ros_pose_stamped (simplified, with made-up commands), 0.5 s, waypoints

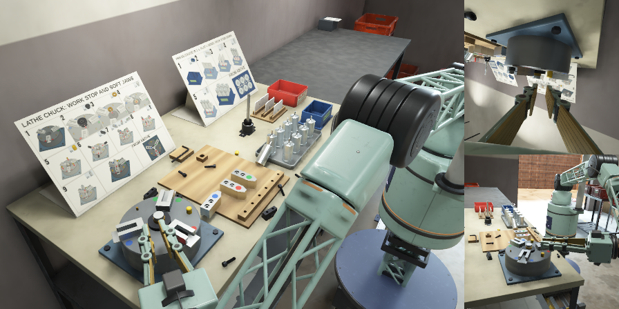R 503 819 136, 83 -54 -11, 55 84 0, 23. Base. Camera 94 1133 701, 45 -67 -58, -83 -56 1
pose: {position: {x: 0.5031, y: 0.8187, z: 0.1355}, orientation: {x: 0.212, y: 0.715, z: -0.190, w: 0.639}}
gripper: {position: 0.0228}
base: {forward: 0.0000, left: 0.0000, turn_left: 0.000}

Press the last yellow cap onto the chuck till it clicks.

pose: {position: {x: 0.5234, y: 0.7244, z: 0.1666}, orientation: {x: 0.347, y: 0.836, z: -0.158, w: 0.395}}
base: {forward: -0.0001, left: -0.0002, turn_left: 0.000}
